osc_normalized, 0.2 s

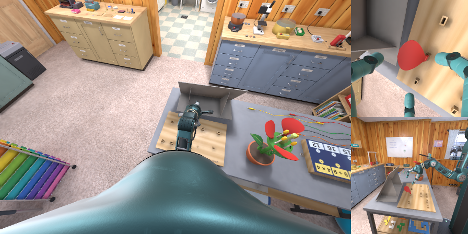R 517 -80 170, 47 -6 -88, -79 43 -44, 91, tips 0 -54 152, 47 27 152, -47 27 152. Base. Camera 98 3 819, 53 2 -85, 3 -100 0

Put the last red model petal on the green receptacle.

[0.068, 0.045, -0.190, -0.025, -0.011, 0.036, -0.24, 0.000, 0.000, 0.000, 0.000, 0.000, 0.000, 0.000, 0.000, 0.000, 0.000, 0.000, 0.000]
